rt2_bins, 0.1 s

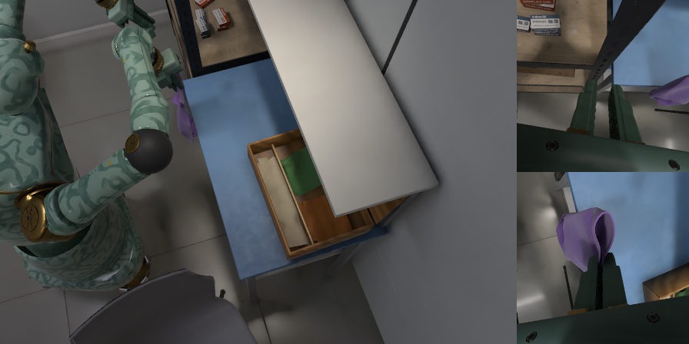R 540 2 169, 34 -3 -94, 93 -10 35, 3. L 546 208 202, 55 -24 -80, -34 -94 5, 14. Base. Camera 437 -703 1144, 18 35 -92, 89 -45 0

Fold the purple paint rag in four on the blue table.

0 133 127 127 127 127 128 255 128 128 128 128 128 128 222 128 128 128
